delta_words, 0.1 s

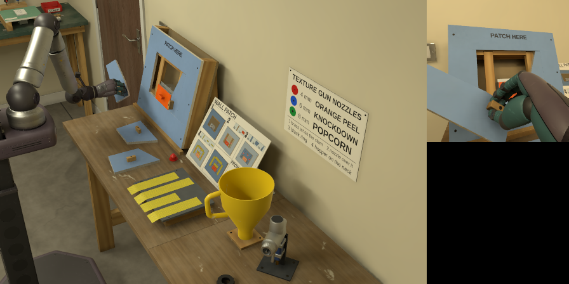R -436 1138 2304, 48 52 71, 80 -59 -12, 9, tips 15 32 125, 23 55 126, 4 56 125, -13 55 122, -28 52 110. Base. Camera 1334, 0 53 85, 100 -1 0

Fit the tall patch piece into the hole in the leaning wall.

R right 26 up 5 near 5 tipaway 8 cw 17 tipleft 1 close 9t502523492i498486494m500497499r501495498l500500500 B500500500
